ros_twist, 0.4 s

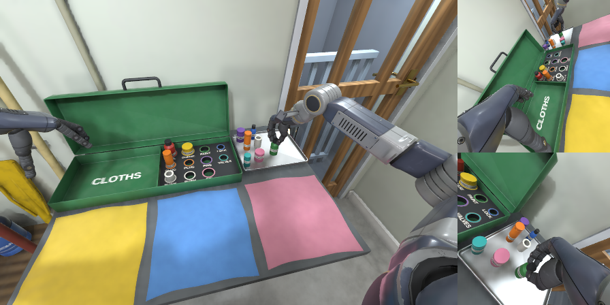R 609 -299 72, 0 0 -100, 97 25 0, 12, tips 15 34 124, 24 61 125, 7 61 125, -10 40 61, -21 40 55. L 502 296 203, -1 0 -100, -71 71 0, 96, tips 15 12 123, 21 -106 124, 4 -106 125, -13 -107 122, -28 -104 102. Base. Head -12 42. Camera 116 -17 501, 72 -15 -67, -21 -98 0

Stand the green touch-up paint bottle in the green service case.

right_twist: {linear: {x: 0.000, y: 0.000, z: 0.008}, angular: {x: 0.00, y: 0.00, z: 0.00}}
right_gripper: {position: 0.000}
right_thumb: {thumb_x: 0.003, thumb_y: 0.005, thumb_z: -0.002}
right_index: {index_x: -0.002, index_y: -0.002, index_z: -0.001}
right_middle: {middle_x: 0.000, middle_y: 0.000, middle_z: 0.000}
right_ring: {ring_x: 0.000, ring_y: 0.001, ring_z: -0.007}
right_little: {little_x: -0.002, little_y: 0.001, little_z: -0.006}
left_twist: {linear: {x: 0.000, y: 0.000, z: 0.000}, angular: {x: 0.00, y: 0.00, z: 0.00}}
left_gripper: {position: 0.096}
left_thumb: {thumb_x: 0.000, thumb_y: 0.000, thumb_z: 0.000}
left_index: {index_x: 0.000, index_y: 0.000, index_z: 0.000}
left_middle: {middle_x: 0.000, middle_y: 0.000, middle_z: 0.000}
left_ring: {ring_x: 0.000, ring_y: 0.000, ring_z: 0.000}
left_little: {little_x: 0.000, little_y: 0.000, little_z: 0.000}
cmd_vel: {linear: {x: 0.000, y: 0.000}, angular: {z: 0.000}}
head: {pan: 0.00, tilt: 0.00}
